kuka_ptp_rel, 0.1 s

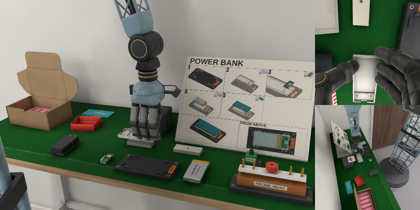R joints 22 81 -18 100 -87 -18 -97, 490 -338 69, 0 0 -100, -93 36 0, 31, tips 0 -28 176, 30 22 177, 0 27 178, -30 27 178. Torso joints 912. Camera -477 -400 540, 93 4 -37, 2 -100 -5

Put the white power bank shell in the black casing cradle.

PTP_REL {A1 0.06, A2 -0.34, A3 0.16, A4 1.05, A5 2.26, A6 0.10, A7 -2.51}
GRIP(15.9)
